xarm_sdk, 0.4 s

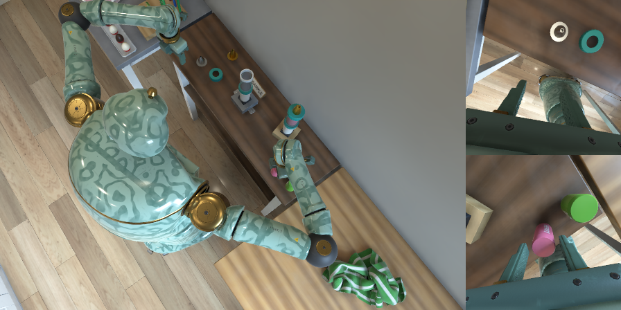R 369 -314 79, 1 1 -100, -68 -73 -1, 52. L 463 242 148, 0 1 -100, -9 -100 -1, 56. Base. Camera 56 -340 1203, 21 16 -96, 62 -79 0
right.set_servo_cartesian([369.1, -313.9, 78.7, -179.6, 0.0, -42.9])
right.set_gripper_position(398)
left.set_servo_cartesian([463.3, 242.1, 148.5, -179.7, -0.1, -4.9])
left.set_gripper_position(434)
base.move(0.0, 0.0, 0.0)

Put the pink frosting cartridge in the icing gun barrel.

right.set_servo_cartesian([369.2, -313.9, 82.6, -179.5, 0.0, -42.9])
right.set_gripper_position(270)
left.set_servo_cartesian([463.4, 242.1, 148.4, -179.7, -0.1, -4.9])
base.move(0.0, 0.1, 0.0)
